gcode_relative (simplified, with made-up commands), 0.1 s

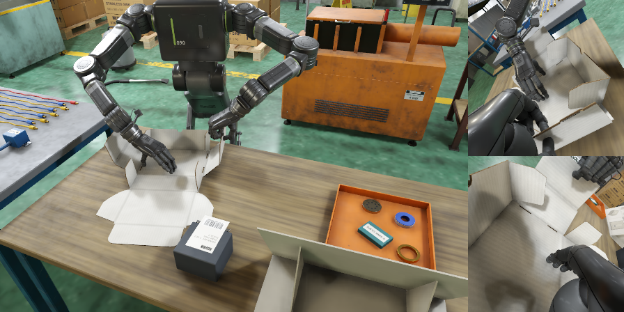R 520 -54 14, 3 4 -100, 13 99 5, 96, tips 15 -14 121, 21 106 124, 4 107 125, -12 106 122, -28 104 102. L 487 173 111, 1 -7 -100, -10 99 -7, 0, tips 17 -32 108, 20 -45 105, 6 -46 63, -10 -43 56, -22 -42 51. Base. Camera 1490 363 778, -80 -11 -59, -11 99 -4

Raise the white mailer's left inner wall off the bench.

T1 G91 G1 X0.0 Y0.0 Z0.0 A0.0 B0.0 C0.0 S90.5
T1 M100 (middle) -0.1 -0.1 -1.1
T2 G91 G1 X-0.1 Y0.4 Z-0.4
